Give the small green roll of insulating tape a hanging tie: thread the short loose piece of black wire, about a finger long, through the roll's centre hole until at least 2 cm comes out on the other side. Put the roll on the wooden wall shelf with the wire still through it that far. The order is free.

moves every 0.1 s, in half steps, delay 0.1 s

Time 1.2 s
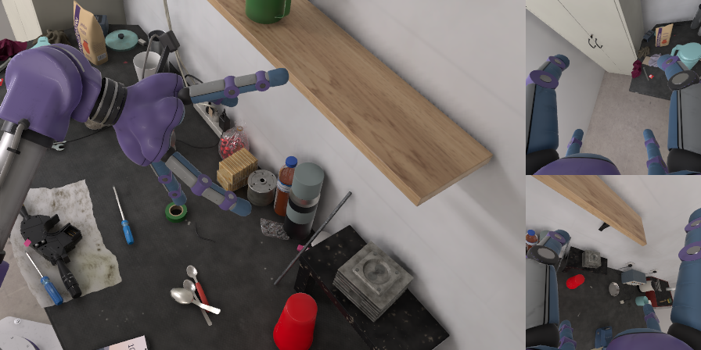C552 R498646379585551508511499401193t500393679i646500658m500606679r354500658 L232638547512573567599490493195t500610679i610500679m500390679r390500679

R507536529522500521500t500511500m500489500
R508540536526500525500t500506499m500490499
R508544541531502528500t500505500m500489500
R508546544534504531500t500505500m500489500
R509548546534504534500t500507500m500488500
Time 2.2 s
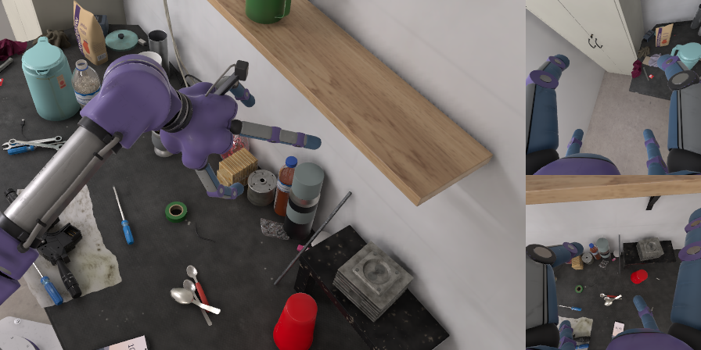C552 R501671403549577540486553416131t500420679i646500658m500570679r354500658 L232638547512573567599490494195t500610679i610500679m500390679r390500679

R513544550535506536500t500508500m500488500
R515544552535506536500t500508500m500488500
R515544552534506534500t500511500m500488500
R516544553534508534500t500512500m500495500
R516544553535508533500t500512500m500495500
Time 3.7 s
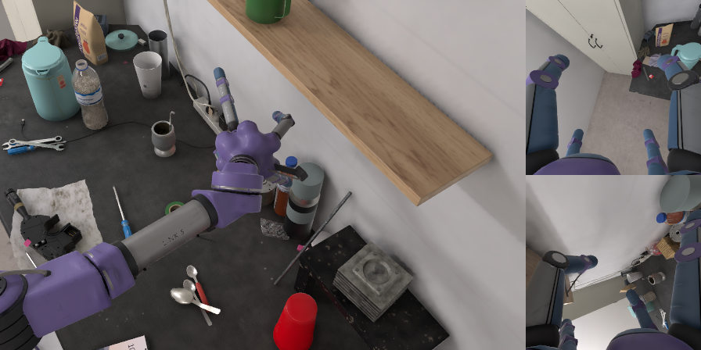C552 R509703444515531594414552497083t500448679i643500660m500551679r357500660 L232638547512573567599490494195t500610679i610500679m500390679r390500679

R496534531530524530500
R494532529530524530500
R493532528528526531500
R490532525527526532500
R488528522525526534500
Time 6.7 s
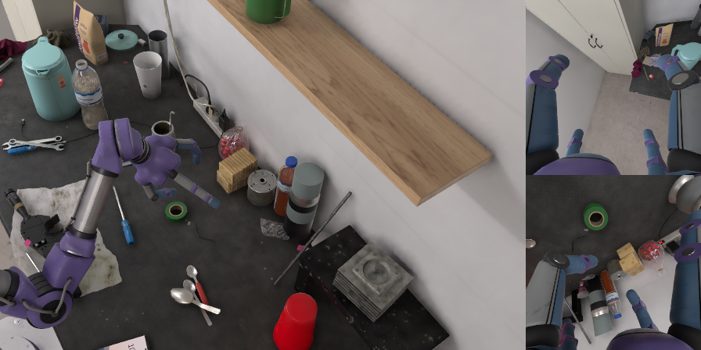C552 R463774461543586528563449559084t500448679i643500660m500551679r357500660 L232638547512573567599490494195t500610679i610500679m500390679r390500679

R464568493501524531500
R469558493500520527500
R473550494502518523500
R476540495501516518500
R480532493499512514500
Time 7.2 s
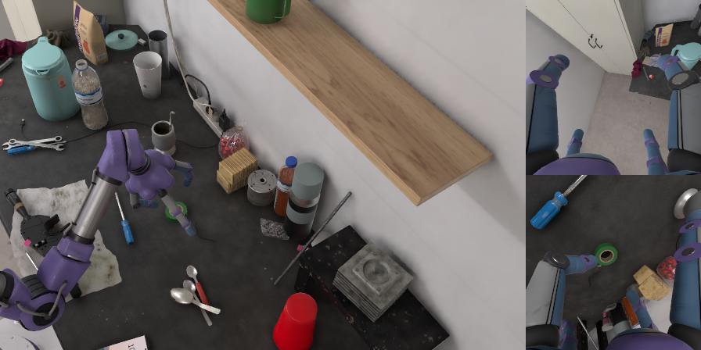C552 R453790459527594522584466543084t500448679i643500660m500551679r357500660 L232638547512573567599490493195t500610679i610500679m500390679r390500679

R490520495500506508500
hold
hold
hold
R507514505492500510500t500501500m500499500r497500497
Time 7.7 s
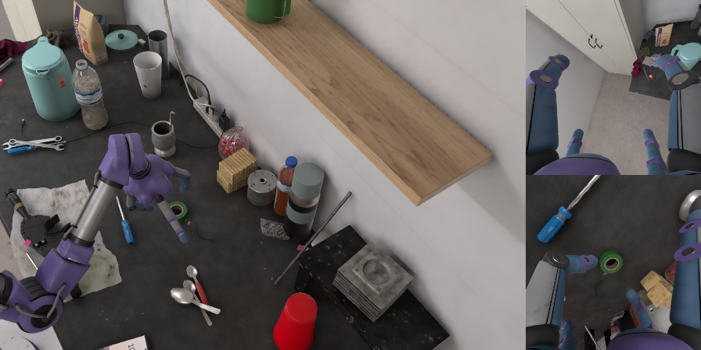C552 R452792458524595521585469542084t500448679i643500660m500551679r357500660 L232638547512573567599490493195t500610679i610500679m500390679r390500679

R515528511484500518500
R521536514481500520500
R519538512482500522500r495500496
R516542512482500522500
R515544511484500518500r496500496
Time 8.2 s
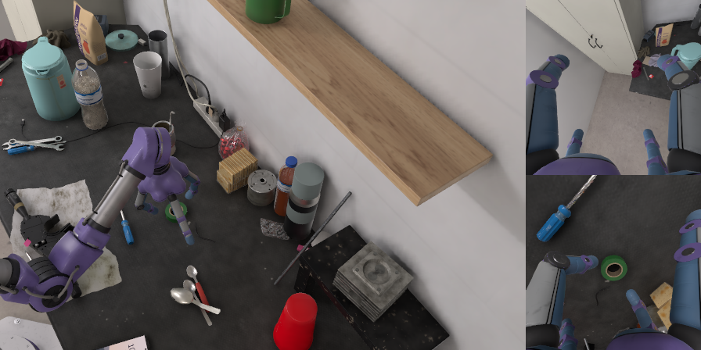C552 R456801461506600506589492545082t500449679i643500660m500551679r355500658 L232638547512573567599490494195t500610679i610500679m500390679r390500679

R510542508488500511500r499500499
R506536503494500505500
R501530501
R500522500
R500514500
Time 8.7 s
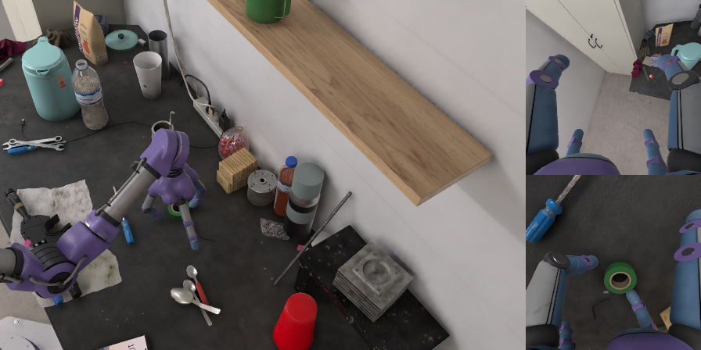C552 R458811462500600500589500545082t500449679i643500660m500551679r354500657 L232638547512573567599490493195t500610679i610500679m500390679r390500679

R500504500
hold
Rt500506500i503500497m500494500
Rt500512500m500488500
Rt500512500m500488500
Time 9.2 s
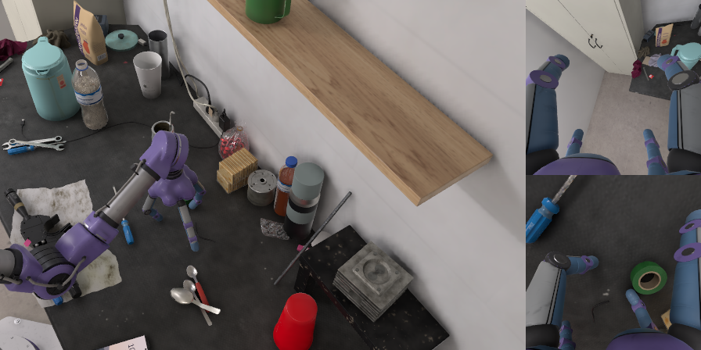C552 R458811462500600500589500545067t500457679i642500661m500544679r354500657 L232638547512573567599490493195t500610679i610500679m500390679r390500679

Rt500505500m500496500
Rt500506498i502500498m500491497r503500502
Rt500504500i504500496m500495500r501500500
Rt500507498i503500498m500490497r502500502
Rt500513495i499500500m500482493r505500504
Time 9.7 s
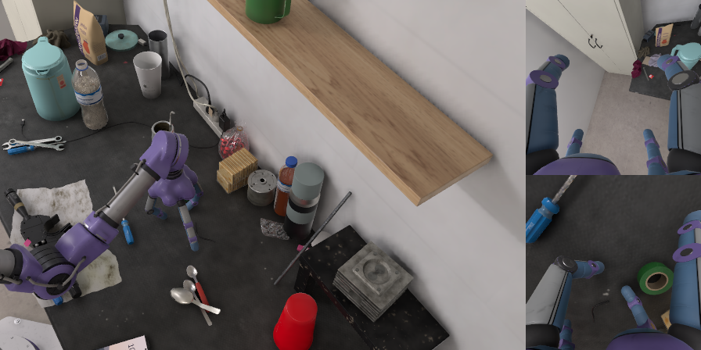C552 R458811462500600500589500545047t500466678i643500661m500533677r355500658 L232638547512573567599490493195t500610679i610500679m500390679r390500679

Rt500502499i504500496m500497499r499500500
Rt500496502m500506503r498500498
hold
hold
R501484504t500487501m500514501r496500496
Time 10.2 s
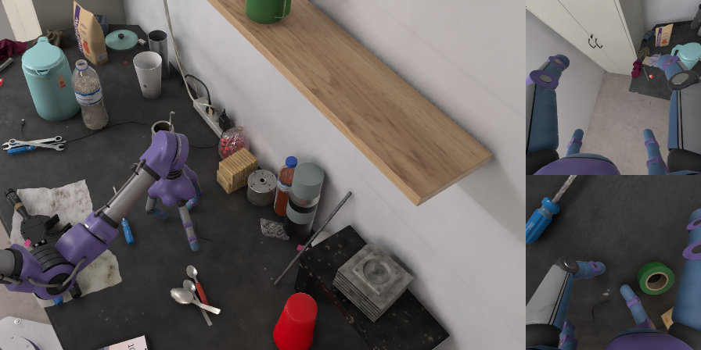C552 R458811462500600500589500545051t500465679i645500658m500535679r358500661 L232638547512573567599490493195t500610679i610500679m500390679r390500679

R502466509t500484500m500517500r497500497
R506456519500492500500t500486500
R509458527500484500500m500508500
R511474536500474500500r497500497
R512492540500468500500
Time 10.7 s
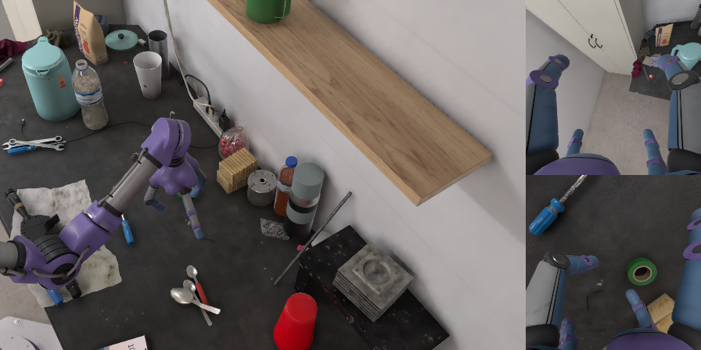C552 R459802467500600501583500555082t500449679i646500658m500551679r359500662 L232638547512573567599490494195t500610679i610500679m500390679r390500679

R514500539499466499500r497500497
R512500537499466499500r497500497
R511500536500468500500r497500497
R510500534501472499500r494500495
R508500530501476499500
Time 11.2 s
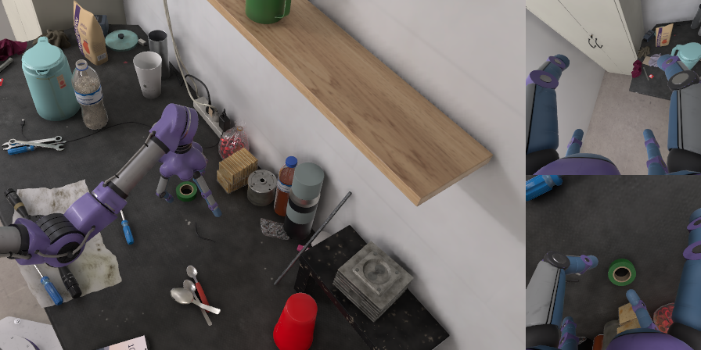C552 R463802478499600500563501578082t500449679i646500658m500551679r360500663 L232638547512573567599490494195t500610679i610500679m500390679r390500679

R506500522501480499500
R505500512501488499500
hold
hold
hold
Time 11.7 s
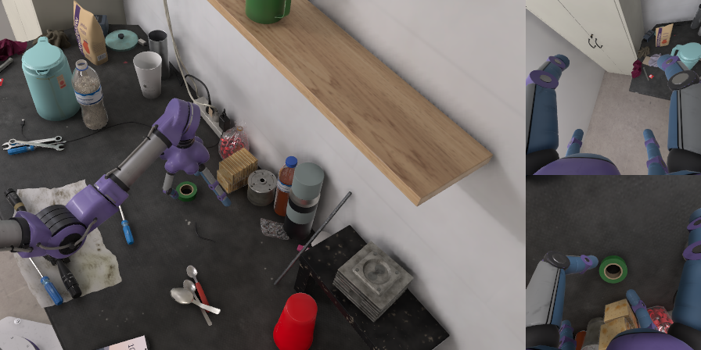C552 R464802481500600500554500584082t500449679i646500658m500551679r354500658 L232638547512573567599490493195t500610679i610500679m500390679r390500679

R500516500
R500532500
R499536499
R500530500
R500526500
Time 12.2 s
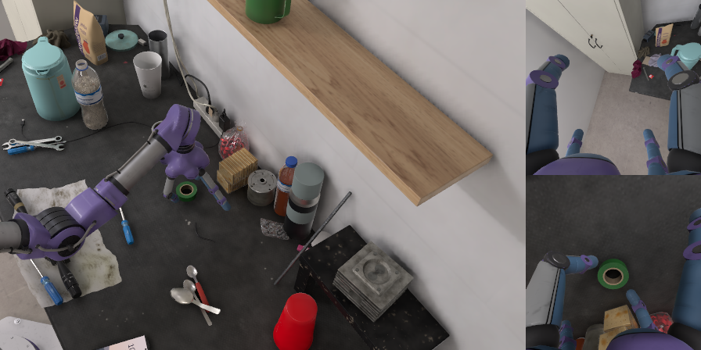C552 R464809481500600500555500584082t500449679i646500658m500551679r354500658 L232638547512573567599490493195t500610679i610500679m500390679r390500679

R500520500
R500512500
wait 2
Rt500506500m500495500
Rt500512500m500489500
Rm500488500
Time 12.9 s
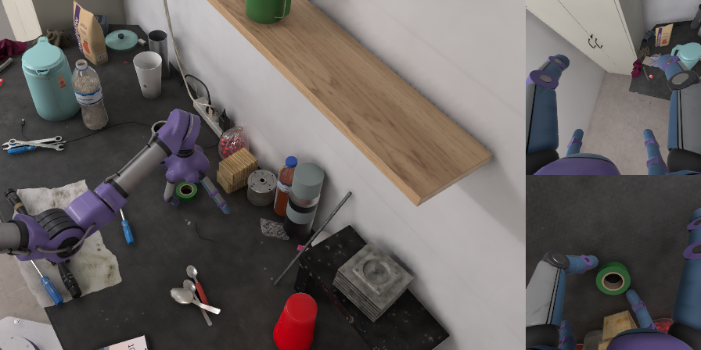C552 R464811481500600500555500584075t500453679i646500658m500548679r354500658 L232638547512573567599490493195t500610679i610500679m500390679r390500679

R500502500t500512500m500488500
Rt500505498i499500501m500494498
Rt500513495i495500505m500483493r503500503
Rt500519491i492500506m500474487r507500506
Rt500520491i492500506m500473487r509500508
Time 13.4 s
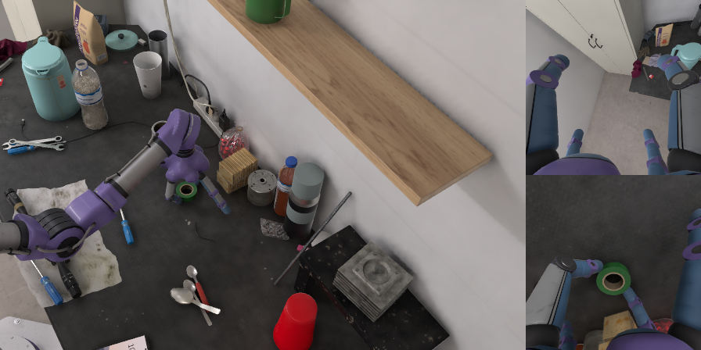C552 R464811480500600500555500584057t500461678i644500660m500538678r356500659 L232638547512573567599490493195t500610679i610500679m500390679r390500679

Ri492500506r508500507
Ri492500506r508500506
Ri492500505r507500505
Ri492500505r506500504
Ri492500505r506500504
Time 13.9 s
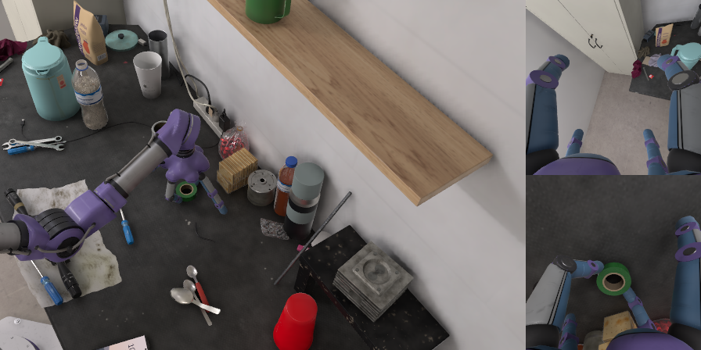C552 R464812481500600500555500584055t500462678i630500669m500538677r368500669 L232638547512573567599490493195t500610679i610500679m500390679r390500679

R500496500i492500505r505500503
R500482503501502501500i491500505r504500503
R498462504504504502500
R500440506507506502500i495500502r502500501
R503426506507506502500i496500502r498500499
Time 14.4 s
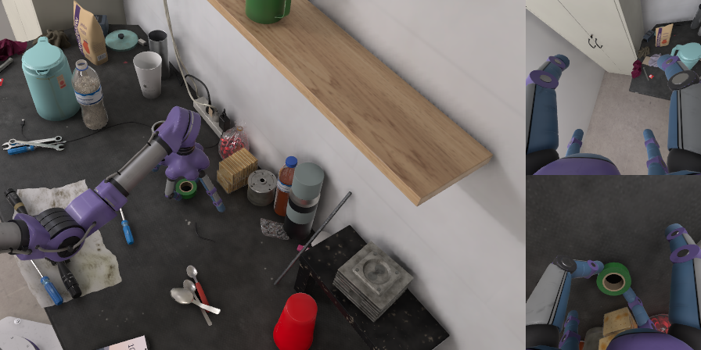C552 R463806481499600502556498583055t500462678i619500675m500538677r373500673 L232638547512573567599490493195t500610679i610500679m500390679r390500679

R511408503511510501500
R518396499516512499500i498500501r500500499
R527386491521516500500r500500499
R535384485526518498500r501500500
R539386475528522499500r505500503
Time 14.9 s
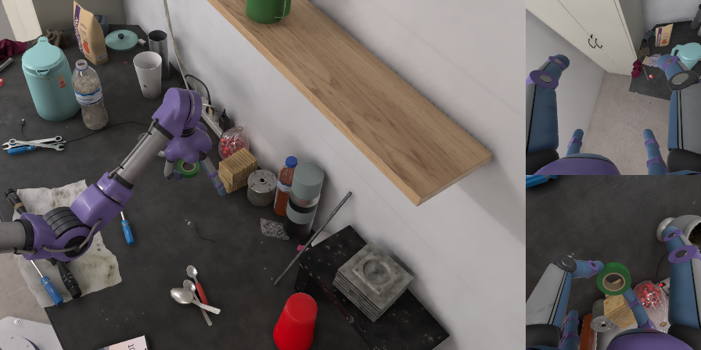C552 R469776481503598520567483573055t500462678i616500677m500538677r374500672 L232638547512573567599490493195t500610679i610500679m500390679r390500679

R540388469530524500500r508500504
R537388464533526500500
R536388459534526502500
R532390455537526502500r504500501
R528390453537528502500
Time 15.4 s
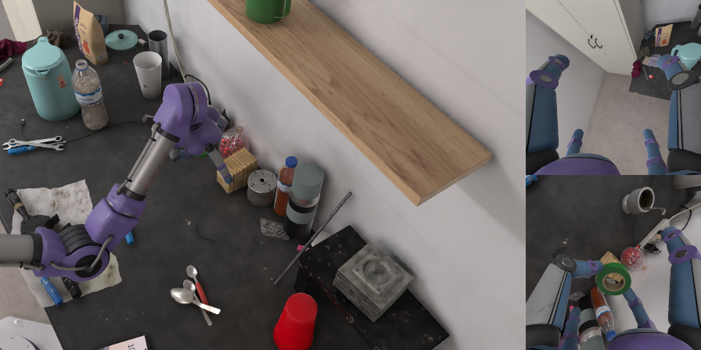C552 R478748473510589544580467550055t500462678i616500677m500538677r382500676 L232638547512573567599490493195t500610679i610500679m500390679r390500679

R524390452535528503500
R521390451535528503500
R519390453535528500500
R516390453533526500500
R516388453533526500500
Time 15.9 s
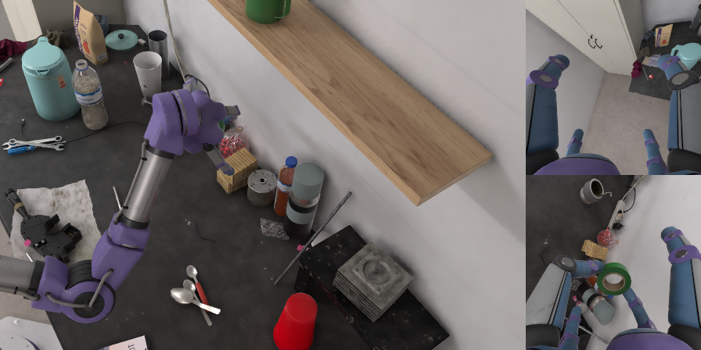C552 R485717461524572565589457514055t500462678i616500677m500538677r385500677 L232638547512573567599490493195t500610679i610500679m500390679r390500679

R516390453530528500500
R516390453528528499500
R515390454528526499500
R515390451527526500500
R515390451527526500500
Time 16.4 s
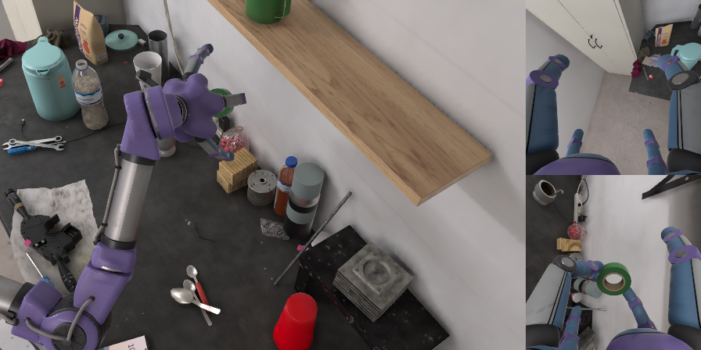C552 R489687448543553573588458479055t500462678i616500677m500538677r385500677 L232638547512573567599490493195t500610679i610500679m500390679r390500679

R517390450528526499500
R518392448530526497500
R524394449534528499500
R531396450537528499500
R540406452538528498500
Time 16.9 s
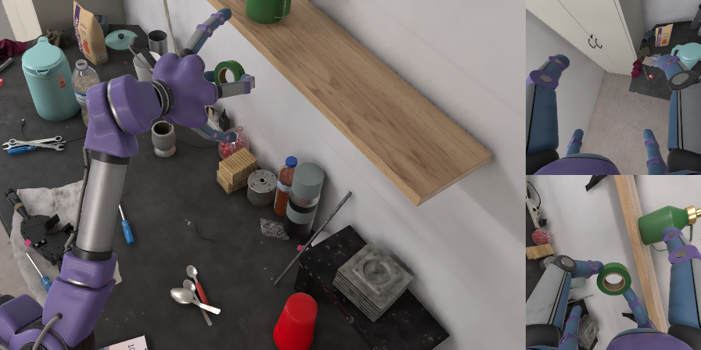C552 R495657434561533572579469447055t500462678i616500677m500538677r385500677 L232638547512573567599490493195t500610679i610500679m500390679r390500679

R549420456538528498500
R554440464536524497500
R558458472533522497500
R558474474528520499500
R558484480524516497500
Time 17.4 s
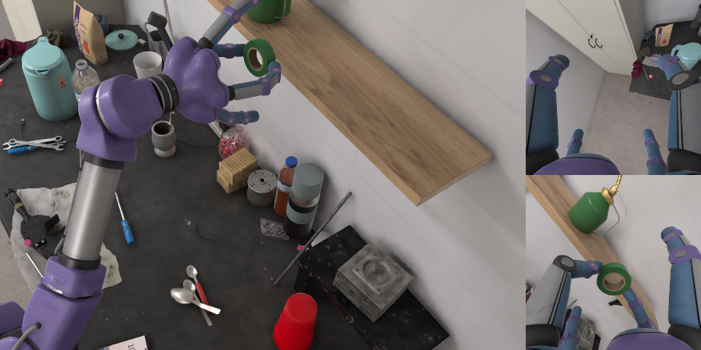C552 R509639423577510563564490424055t500463678i616500677m500538677r385500677 L232638547512573567599490493195t500610679i610500679m500390679r390500679

R553492484521514497500
R542496486516512496500
R523498493509506498500
R507500499504502499500
hold
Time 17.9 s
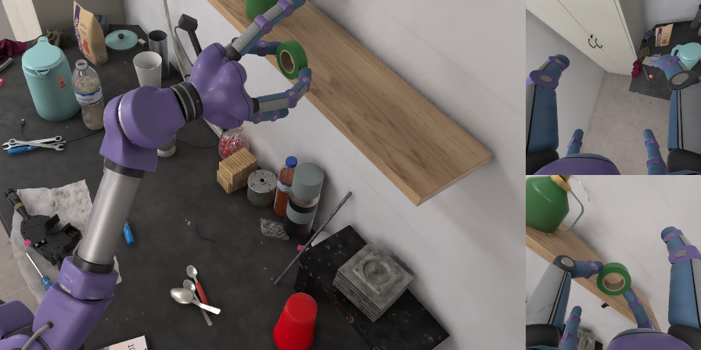C552 R519637419582500557557500418055t500463678i616500677m500538677r385500677 L233638547512573567599490493195t500610679i610500679m500390679r390500679

hold
R514502506
R526502514
R533504524
R540504532
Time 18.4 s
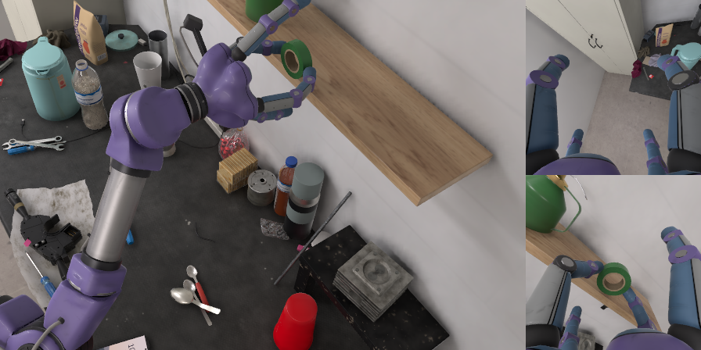C552 R523637421582500557557500418055t500463678i616500677m500538677r385500677 L233638547512573567599490494195t500610679i610500679m500390679r390500679

R546504536
R549506539
R544504533
R534502526
R526502520
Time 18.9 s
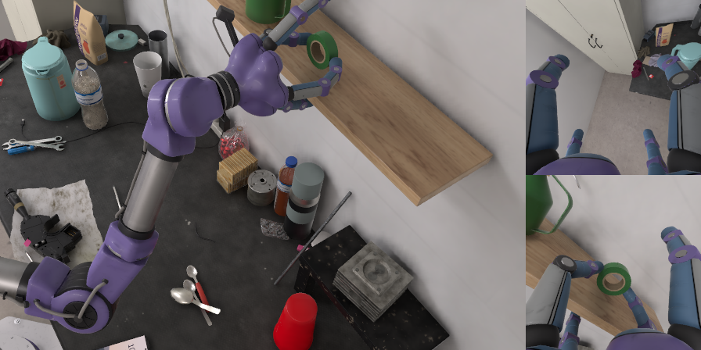C552 R534638430582500557557500418055t500463678i616500677m500538677r385500677 L232638547511573567599490494195t500610679i610500679m500390679r390500679

R515502511
R504500504
hold
hold
R503508500t500517493m498476490
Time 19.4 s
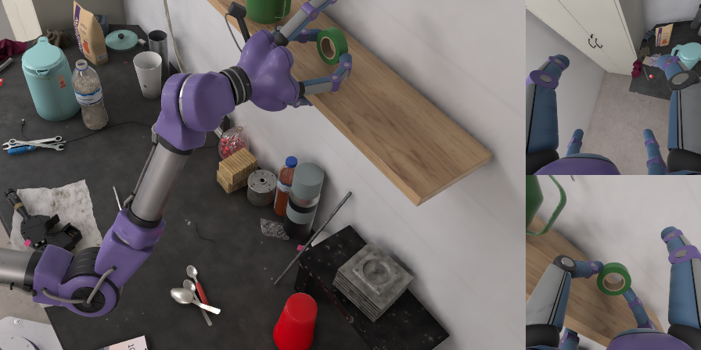C552 R537638432583500557557500417055t500463678i616500677m500538677r385500677 L232638547512573567599490493195t500610679i610500679m500390679r390500679

R504516502t500515494m498479491
R506520503t500513495m499481493
R504520504t500512495m501483493
R501516501t500511496m501484494
R500516500t500510496m501485494
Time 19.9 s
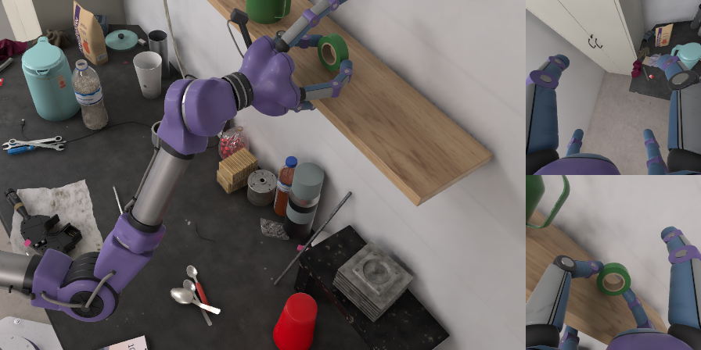C552 R538643432583500556556500417056t500462678i616500677m499538678r385500677 L232638547512573567599490493195t500610679i610500679m500390679r390500679

hold
Rm498486495
hold
Rt500509497
Rt500507497m498490496
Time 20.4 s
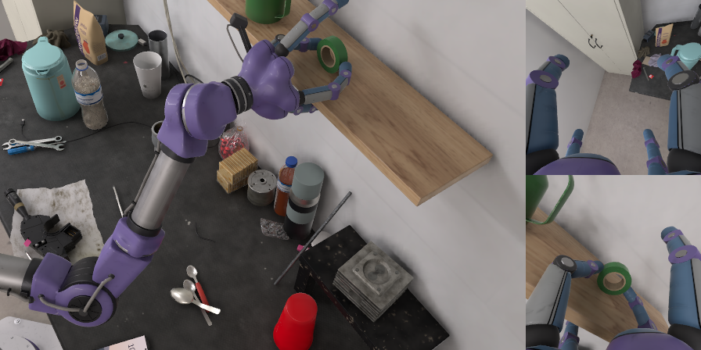C552 R538644432583500556556500417056t500462678i616500677m501538678r385500677 L232638547512573567599490493195t500610679i610500679m500390679r390500679

Rt500502499m499496499
Rt500499500m500501500
Rt500497500m500503500
Rt500495500m500505500
Rt500494500i515500492m499507500r486500493
Ri520500489r479500489
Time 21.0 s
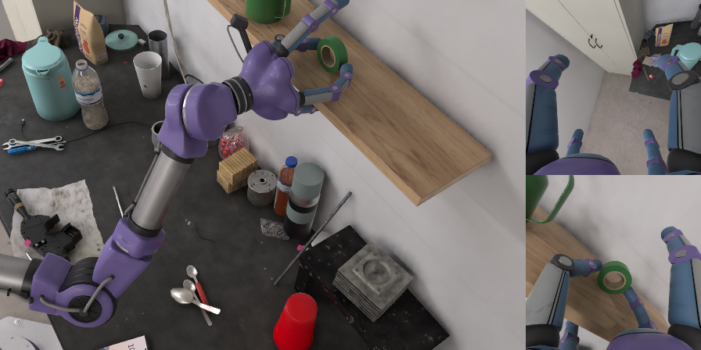C552 R538644432583500556556500417069t500455678i622500674m501544678r378500674 L232638547512573567599490493195t500610679i610500679m500390679r390500679

Ri524500485r482500490
R500500500i516500489r483500488
Ri511500491r488500491
R499500499m500500501
R492498494i503500497r495500496
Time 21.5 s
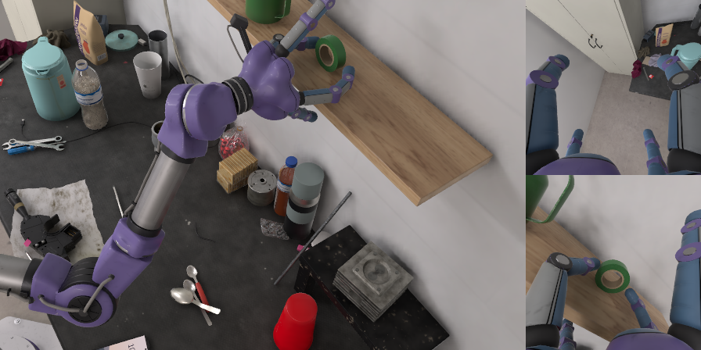C552 R538644432583500556556500417073t500454678i642500661m501547679r355500659 L232638547512573567599490493195t500610679i610500679m500390679r390500679

R484496488t500493500i505500496m499507500
R475496482t500490501m499510500
R471494480i504500496
R473494482t500495500i501500499m500505500
R475494485
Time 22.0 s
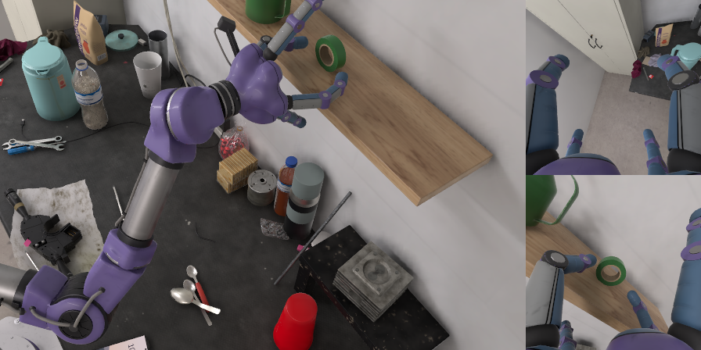C552 R531643428583500556556500417092t500444679i646500657m500556679r354500658 L232638547512573567599490493195t500610679i610500679m500390679r390500679

R485498492
hold
hold
hold
hold
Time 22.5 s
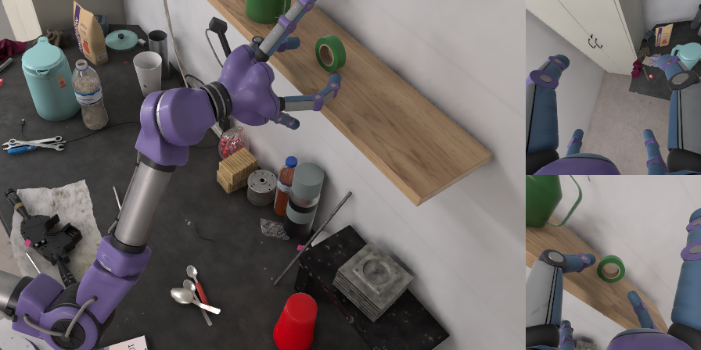C552 R530643427583500556556500417093t500444679i646500657m500556679r354500658 L232638547512573567599490493195t500610679i610500679m500390679r390500679

hold
Rt500497501m500503501
Rt500485504m500516504
Rt500469504m500531503
Rt500455500m500546500
Rt500464497m500535497
Rm500525496
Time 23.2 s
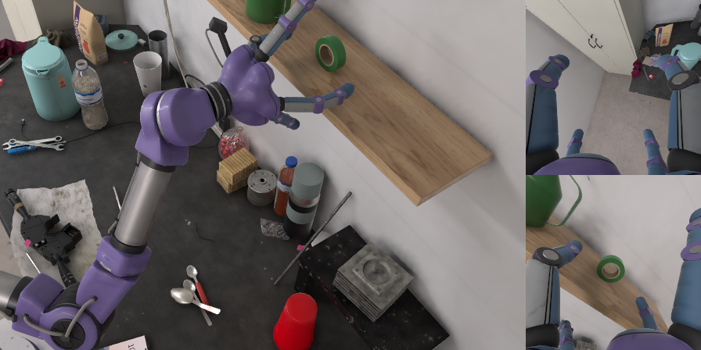C552 R530643427583500556556500417180t500399681i646500657m500599682r354500658 L232638547512573567599490493195t500610679i610500679m500390679r390500679

Rt500491498
Rt500494499
hold
Rt500498499
R492498491t500514500m500489500
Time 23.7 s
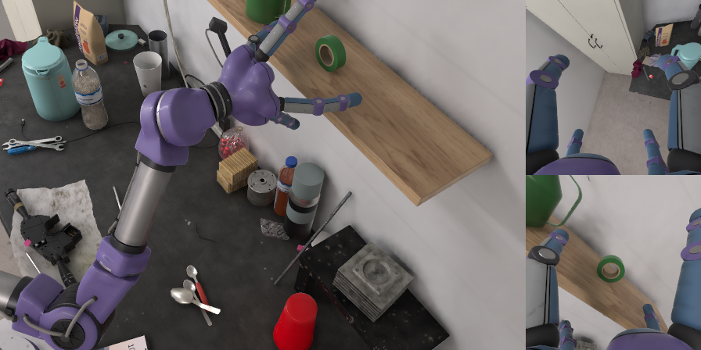C552 R530643427583500556556500417195t500388679i646500657m500609679r354500658 L232638547512573567599490493195t500610679i610500679m500390679r390500679

R478496479t500514500
R457494474493498501500t500512500m500489500
R437498481484492504500t500507499m500490499
R427508491473488506500t500505500m500490500
R421522499463484510500t500505500m500489500
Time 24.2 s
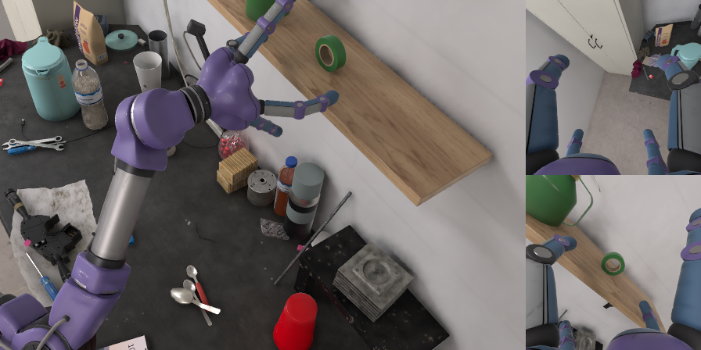C552 R517643423580507559559492420166t500406679i646500657m500591679r354500658 L232638547512573567599490493195t500610679i610500679m500390679r390500679

R423538505457480509500t500506500m500489500
R433554510454478506500t500507500m500489500
R446568512453478505500t500508500m500489500
R458580516455478504500t500508500m500489500
R471590518456476502500t500508500m500489500
